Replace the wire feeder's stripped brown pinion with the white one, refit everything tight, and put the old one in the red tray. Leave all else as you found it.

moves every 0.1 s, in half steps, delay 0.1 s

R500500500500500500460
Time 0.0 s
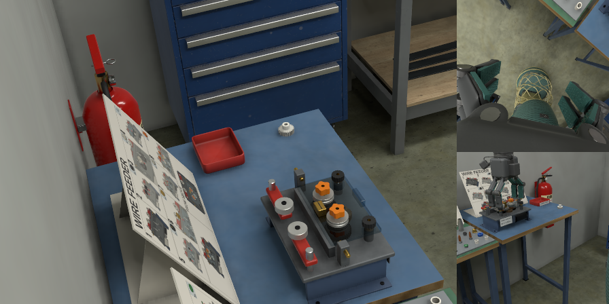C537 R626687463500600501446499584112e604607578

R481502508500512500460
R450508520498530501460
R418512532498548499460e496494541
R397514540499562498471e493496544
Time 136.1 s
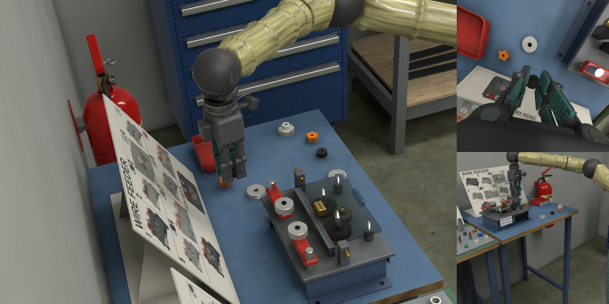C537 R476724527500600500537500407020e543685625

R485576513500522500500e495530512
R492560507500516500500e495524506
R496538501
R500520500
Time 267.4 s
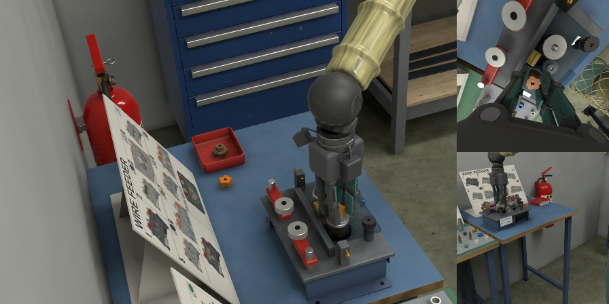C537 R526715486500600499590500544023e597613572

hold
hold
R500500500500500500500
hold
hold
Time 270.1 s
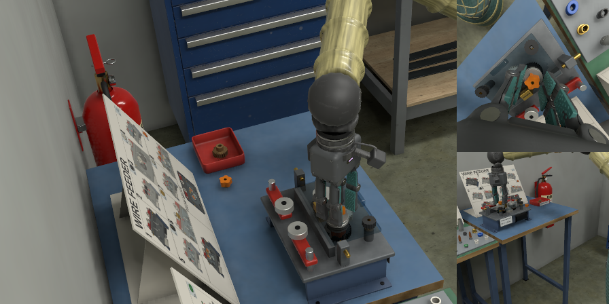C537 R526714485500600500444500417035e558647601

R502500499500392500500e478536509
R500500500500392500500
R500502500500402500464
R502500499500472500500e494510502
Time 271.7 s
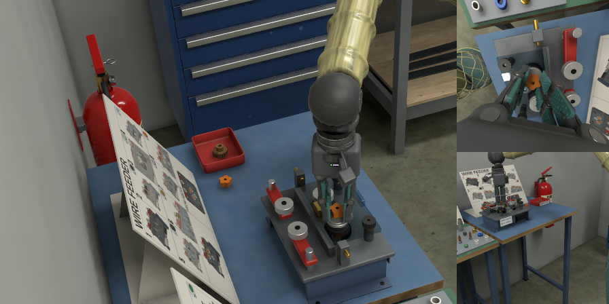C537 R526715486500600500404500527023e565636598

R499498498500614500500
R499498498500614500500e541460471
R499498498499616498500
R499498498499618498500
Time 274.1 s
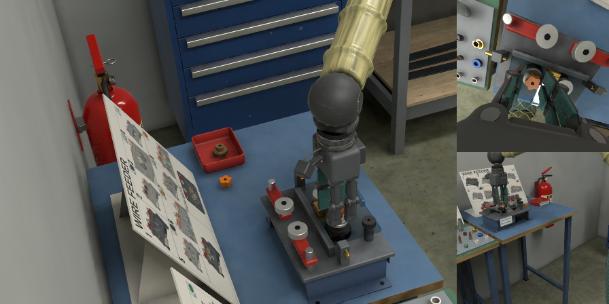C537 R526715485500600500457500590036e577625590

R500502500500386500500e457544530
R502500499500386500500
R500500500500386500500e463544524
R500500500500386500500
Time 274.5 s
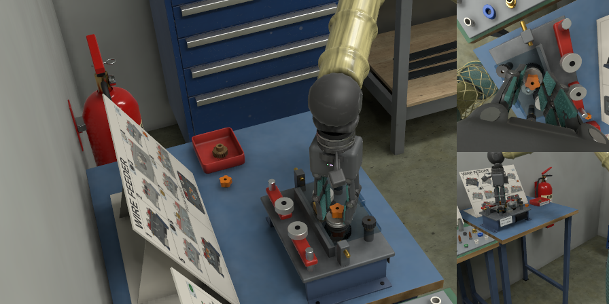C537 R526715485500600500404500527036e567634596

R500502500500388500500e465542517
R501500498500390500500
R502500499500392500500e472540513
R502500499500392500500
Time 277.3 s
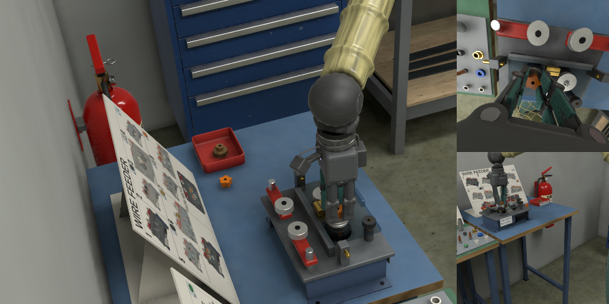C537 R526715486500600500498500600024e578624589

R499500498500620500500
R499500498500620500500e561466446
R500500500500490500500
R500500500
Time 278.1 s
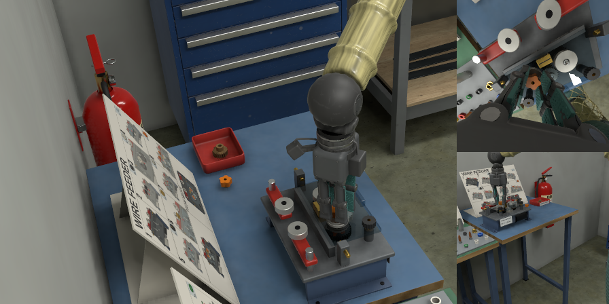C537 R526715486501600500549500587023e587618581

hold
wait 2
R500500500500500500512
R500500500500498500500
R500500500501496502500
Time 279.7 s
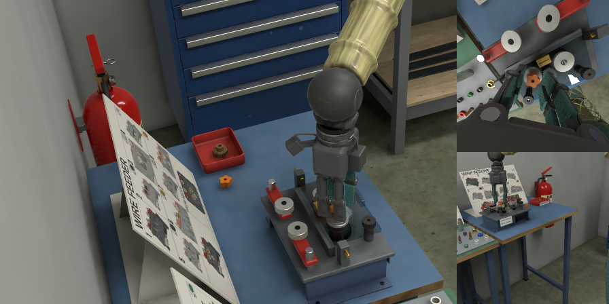C537 R525711486500600500546500589038e588617582

R438490569500436500500e450530574
R425498584502424499500e439542586
R419500592502418499500e439548588
R417500592501414502500e445550586
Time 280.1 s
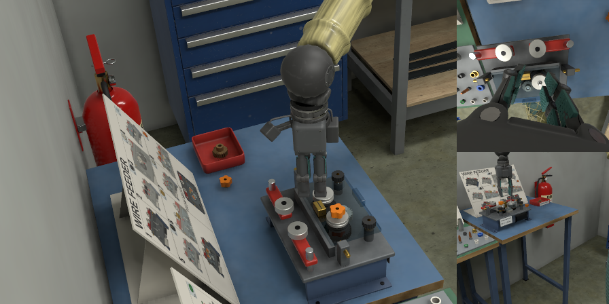C537 R514707499500600500504500600041e579622596

R419500592501414502500e452552582
R420502594500414500500e456554574
R421512591502414499500e460556567
R423526589502414501500e460560560
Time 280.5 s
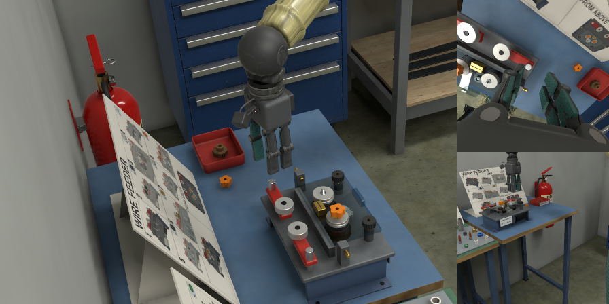C537 R496707519500600499443501582041e568633614

R430554578501414502500e462564554
R441578568501414502500e462568547
R445588561501416502500e465568542
R450584555501420502500e467564535
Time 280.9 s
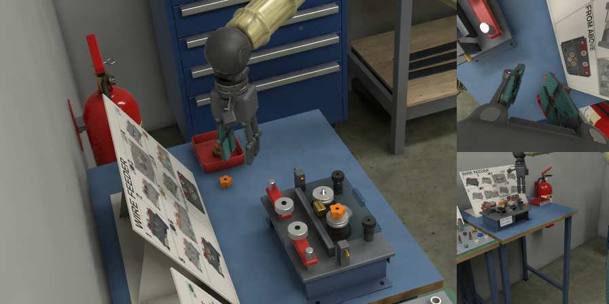C537 R481718536500600500405500531041e559648627

R462576545501432502500e473556529
R473562534501446502500e481542520
R486534517501468502500e490522509
R497510503e497508503
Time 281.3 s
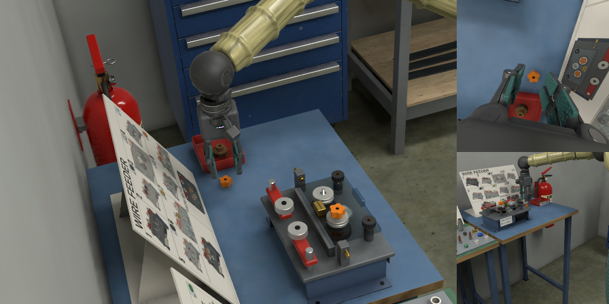C537 R471735547500600500402500481041e554660633

hold
hold
R502498499
hold
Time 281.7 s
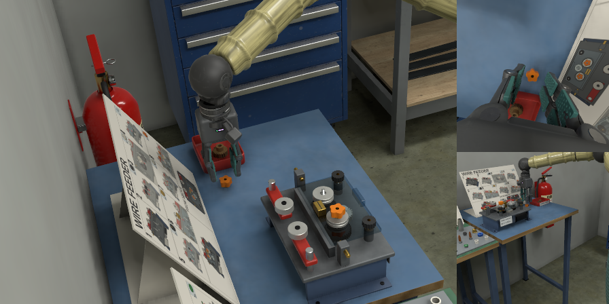C537 R471736547499600500403499476041e553661633

hold
R503498497
hold
hold
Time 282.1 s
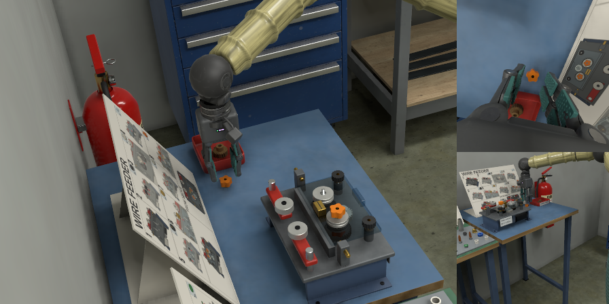C537 R471736547499600500403499476041e553660634

hold
R501516502
R501532502
R501538502
R500530500500500500460
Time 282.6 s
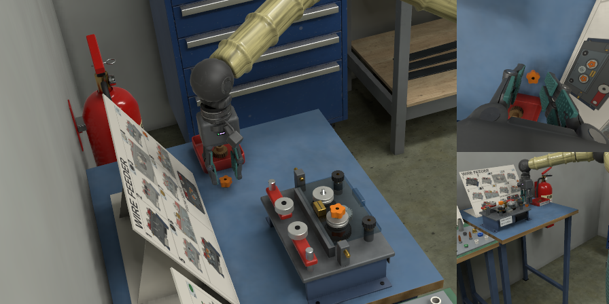C537 R471739547500600500403500476041e553661634

R502516499
hold
hold
R500500500
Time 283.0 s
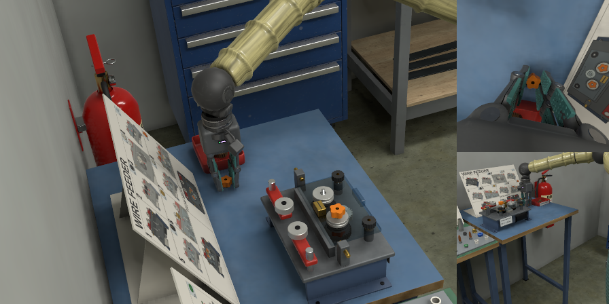C537 R471743547500600500403500476023e552663633

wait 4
R500500500
R500502500
R500502500
hold
hold
R512468490500470500500
R525432478502436499500e506490505
R544404459502412499500
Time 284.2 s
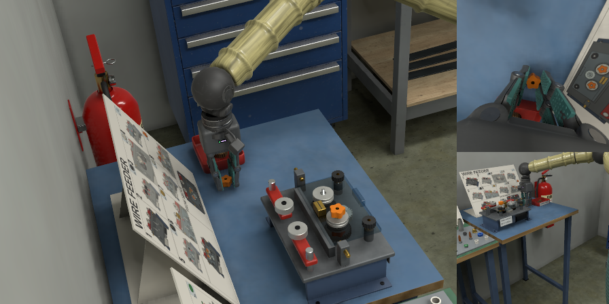C537 R472742547500600500405500468023e553662634

R557396447499398498500
R563394439499390498500e511474488
R569398437500388500500e507478483
R576412428500388500500e506478477
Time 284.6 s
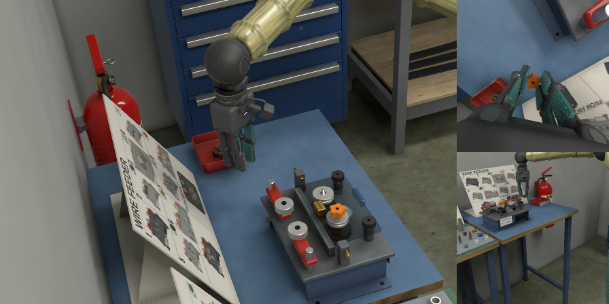C537 R483720537500600500451500413023e555657633

R585432422500388500500e503482470
R593462413501386498500e498492465
R597486407501388498500e492502461
R593500413499398498500e492502461
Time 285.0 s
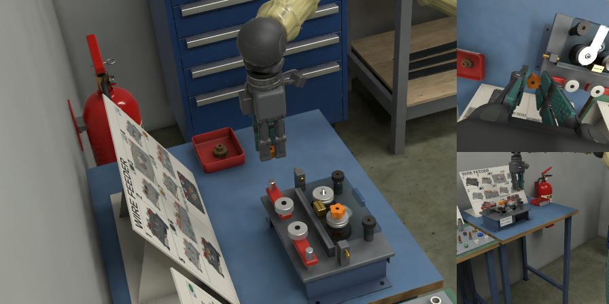C537 R501705520499600500533501406023e556654627

R585504422499408498500e492506461
R565512440499426498500e491510469
R545522457499444498500e491512478
R525522478498470499500e493512490
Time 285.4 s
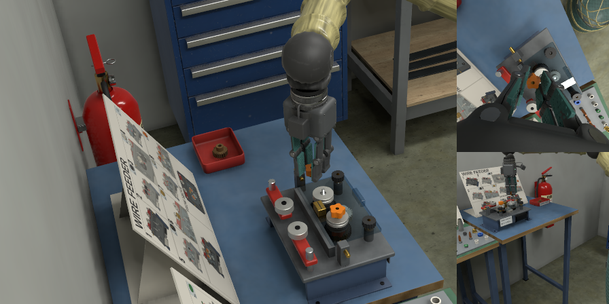C537 R518706504499600501585501447023e554654619

R508514493
R502506499
R500502500500500500500
hold
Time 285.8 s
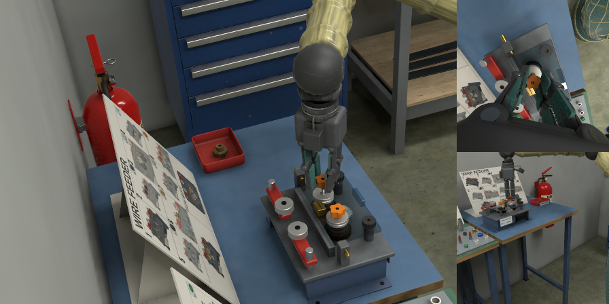C537 R521710502500600500591500459023e553656618

hold
hold
R500502500
R500506500
R502510499
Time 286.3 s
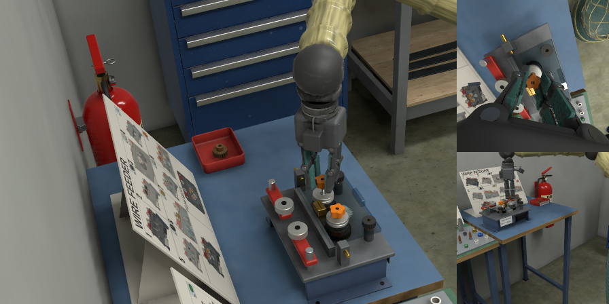C537 R521710501500600500591500459023e553656618

R502510499
R500510500
R500510500
R500512500
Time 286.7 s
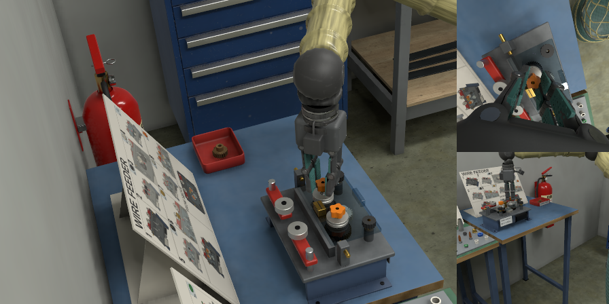C537 R521712502500600500591500459023e553657618

R500510500
R500506500
hold
hold
R500506500500544500500
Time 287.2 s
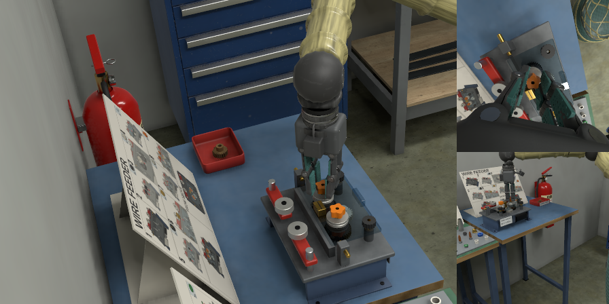C537 R521713502500600500591500459023e553657618

R500506500500588500500e509480495
R500506500502606499500
R500506500502608499500e517470493
R500506500500610500500
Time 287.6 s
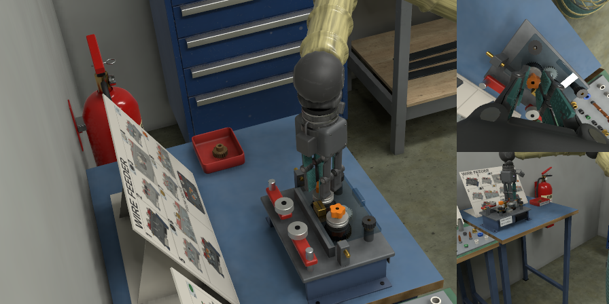C537 R521713502500600500560500420023e555653617

R500506500500608500500e518468490
R500506500502608499500
R500506500500610500500e521466487
R500504500500610500500
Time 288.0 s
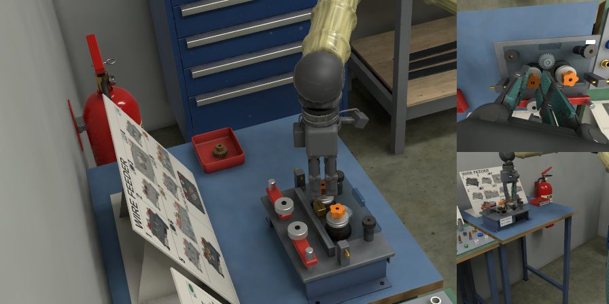C537 R521713502500600500484500401023e559646616

R500504500500612500500
R500504500500612500500e528462481
R500504500500612500500
R500504500500612500500e530460476
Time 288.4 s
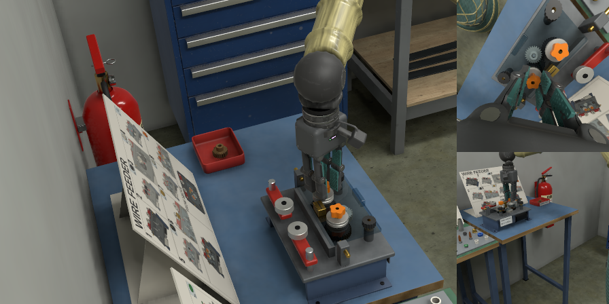C537 R521714502500600500416500445023e565637612

R499504498500614500500
R499504498500614500500
R500504500500616500500e540458467
R500504500500616500500
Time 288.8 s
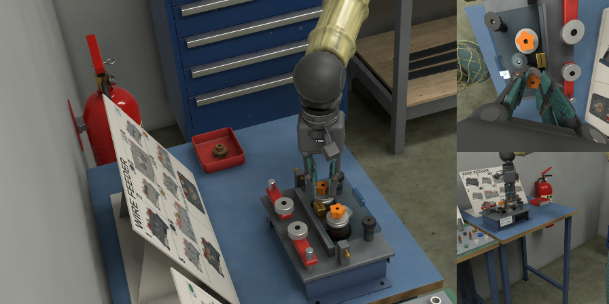C537 R521714502500600500403500526023e573628607

R500504500499616498500
R499504498499618498500e550458451
R499504498502618499500
R499502498502618499500e555462441
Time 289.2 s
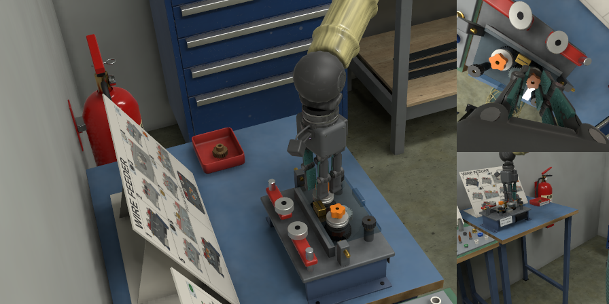C537 R521714502500600500458500591023e583619598

R501502498500618500500
R499502498500618500500
R501502498502618499500e558476430
R501502498502618499500
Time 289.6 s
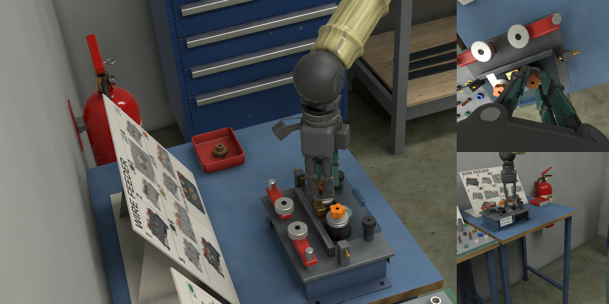C537 R521714502500600500544500590023e595611585

R501502498502618499500
R501502498502612499500e558490422
R501502498502574499500
R501502498502528499500
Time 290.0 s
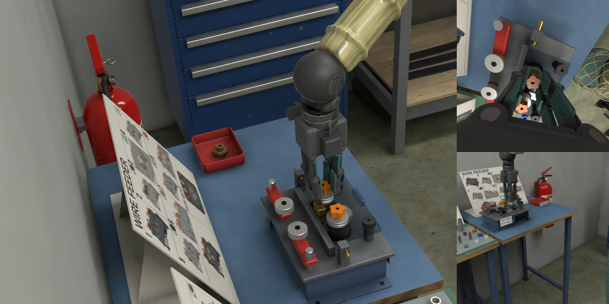C537 R521714502500600499597500525023e607608570

hold
hold
R500500500500500500500
hold
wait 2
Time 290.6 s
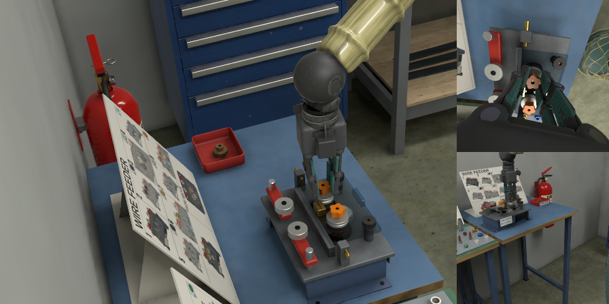C537 R521714502500600500599500512023e609607567

R500500500500500500500
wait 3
R499500498502448499512
R501502498502398499500
R499502498500380500500e438514578
R500500500500380500500
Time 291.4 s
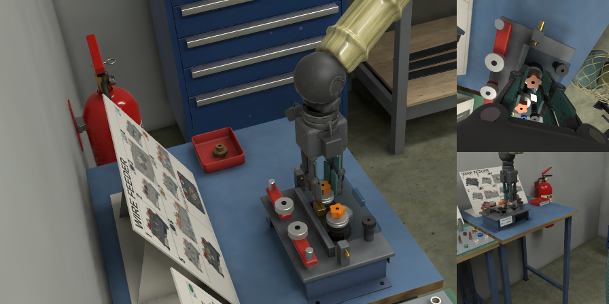C537 R521714502500600500589500546035e605608573

R500498500500380500500e436524576
R502498499500380500500
R500500500500380500500
R500502500500380500500e440540562
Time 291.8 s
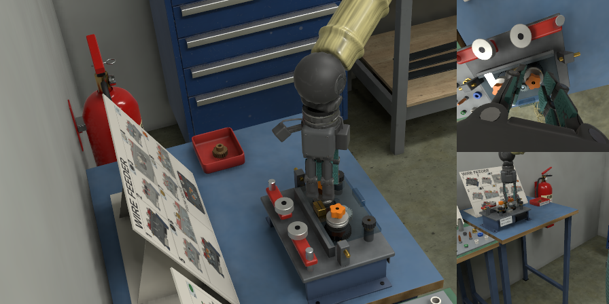C537 R521714502500600500518500598035e591613589

R502500499500380500500
R500500500499382498500e445546552
R500500500499382498500
R500502500500382500500e450548541
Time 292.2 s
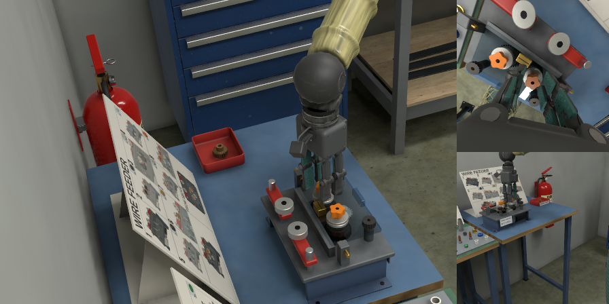C537 R521714502500600500435500576035e579622601

R502500499500382500500
R502500499500384500500e457548532
R499500498500386500500
R500500500500388500500e463546524
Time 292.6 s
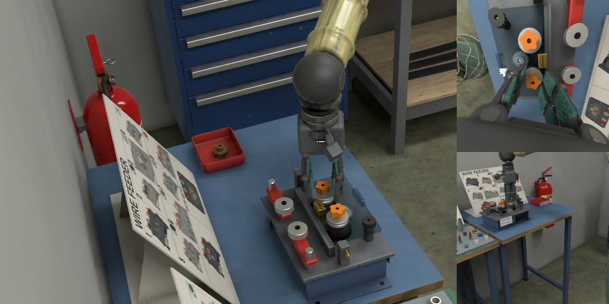C537 R521714502500600500400500497035e569632609

R502500499500388500500
R502500499500390500500
R502500499500392500500e471540515
R499500498500392500500
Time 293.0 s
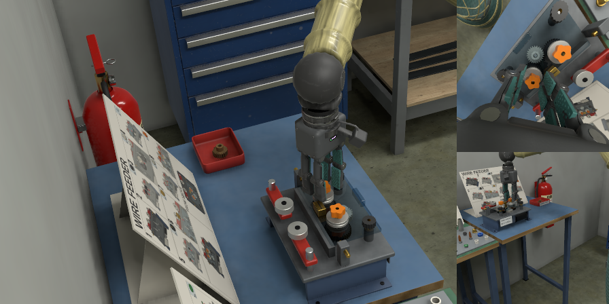C537 R521714502500600500435500424035e563640613

R500502500500392500500e474540512
R500500500500392500500
R502500499500392500500
R502500499500390500500e480536508
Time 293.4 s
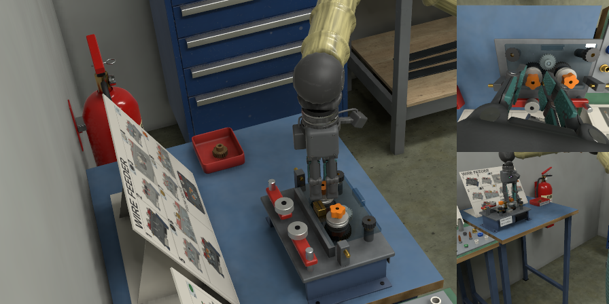C537 R521714502500600500510500401035e557649616

R502500499500406500465
R500502500500482500500
R499500498500564500500e509482495
R500498500500602500500
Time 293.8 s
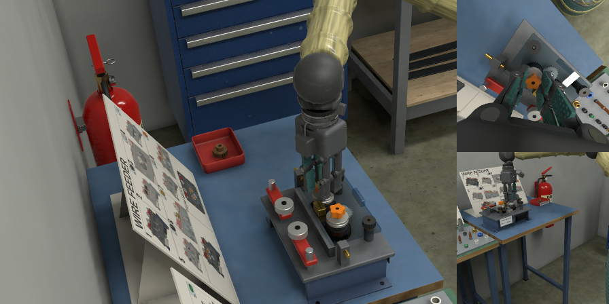C537 R521714502500600500560500420024e555653617

R500498500500610500500e519466492
R500498500500610500500
R500498500500610500500
R500498500500610500500e525464486
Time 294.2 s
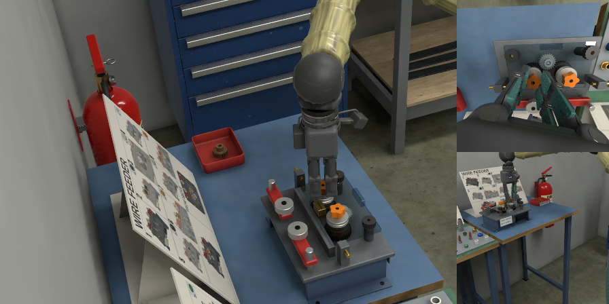C537 R521714502500600500486500401024e558647616

R499498498500608500500
R499498498502608499500e526462482
R499498498502612499500
R499498498500614500500
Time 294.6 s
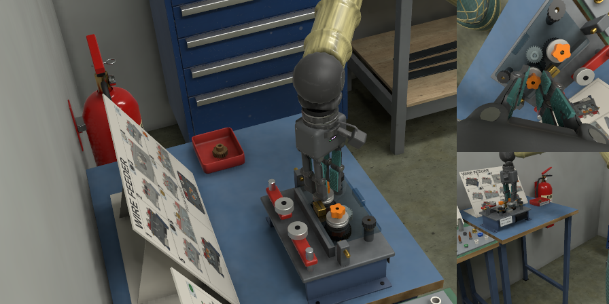C537 R521714502500600500418500442023e564639613

R499498498500614500500e536458474
R499498498502614499500
R499498498500614500500e540458467
R499498498500614500500
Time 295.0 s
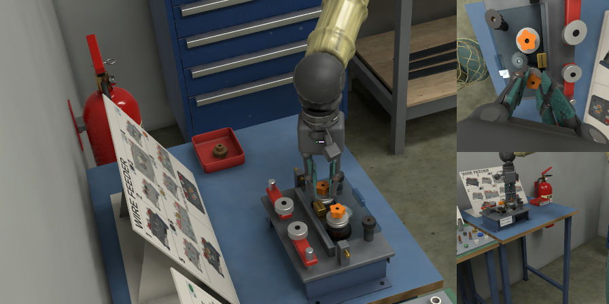C537 R521714502500600500403500523023e572629607

R499498498500616500500
R499498498500618500500e549456454
R499498498500620500500
R499498498500620500500
